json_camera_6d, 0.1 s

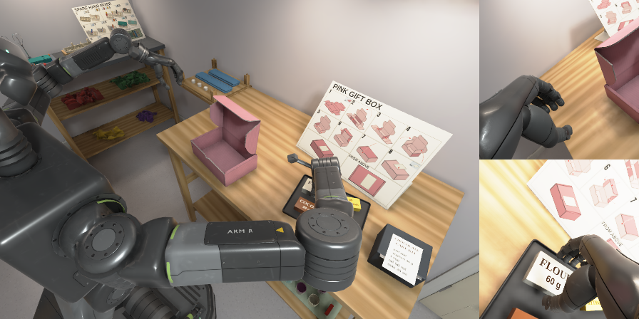R 278 96 841, 1 70 72, 55 -60 58, 67, tips 15 6 124, 21 88 125, 4 88 125, -12 88 122, -28 90 109. L -266 -303 941, 22 74 64, -86 45 -22, 34, tips 15 -22 125, 21 -72 126, 4 -71 125, -13 -72 122, -28 -74 109. Base. Camera 1530, 0 -70 -72
{"right": {"position": [0.278, 0.096, 0.841], "rotation": [-0.836, -0.390, 0.386, 0.549, -0.601, 0.581], "gripper": 0.067, "thumb": [0.015, 0.006, 0.124], "index": [0.021, 0.088, 0.125], "middle": [0.004, 0.088, 0.125], "ring": [-0.012, 0.088, 0.122], "little": [-0.028, 0.090, 0.109]}, "left": {"position": [-0.266, -0.303, 0.941], "rotation": [0.453, 0.504, -0.736, -0.864, 0.453, -0.221], "gripper": 0.034, "thumb": [0.015, -0.022, 0.125], "index": [0.021, -0.072, 0.126], "middle": [0.004, -0.071, 0.125], "ring": [-0.013, -0.072, 0.122], "little": [-0.028, -0.074, 0.109]}, "base": [0.000, 0.000, 0.000]}

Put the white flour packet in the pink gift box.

{"right": {"position": [0.278, 0.106, 0.853], "rotation": [-0.836, -0.391, 0.386, 0.549, -0.601, 0.581], "gripper": 0.068, "thumb": [0.015, 0.005, 0.124], "index": [0.021, 0.088, 0.125], "middle": [0.004, 0.088, 0.125], "ring": [-0.013, 0.088, 0.121], "little": [-0.027, 0.090, 0.109]}, "left": {"position": [-0.266, -0.303, 0.941], "rotation": [0.452, 0.504, -0.736, -0.864, 0.453, -0.221], "gripper": 0.034, "thumb": [0.015, -0.022, 0.124], "index": [0.021, -0.072, 0.125], "middle": [0.003, -0.072, 0.125], "ring": [-0.012, -0.071, 0.122], "little": [-0.028, -0.074, 0.109]}, "base": [0.000, 0.000, 0.000]}
